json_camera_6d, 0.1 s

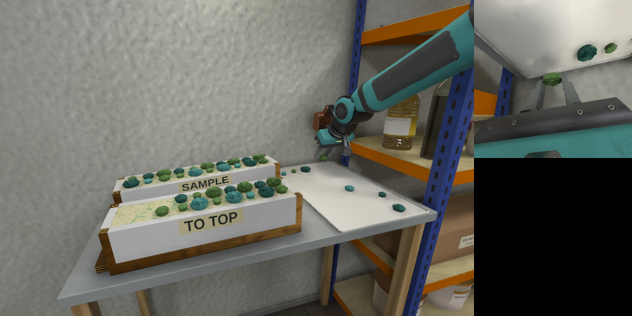R 314 -13 843, -10 57 82, -97 13 -20, 34. Camera 334, -5 -94 -33
{"arm": {"position": [0.314, -0.013, 0.843], "rotation": [0.220, 0.811, -0.542, -0.971, 0.126, -0.204], "gripper": 0.034}}

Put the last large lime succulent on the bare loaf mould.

{"arm": {"position": [0.282, -0.026, 0.812], "rotation": [0.265, 0.804, -0.533, -0.955, 0.144, -0.258], "gripper": 0.032}}
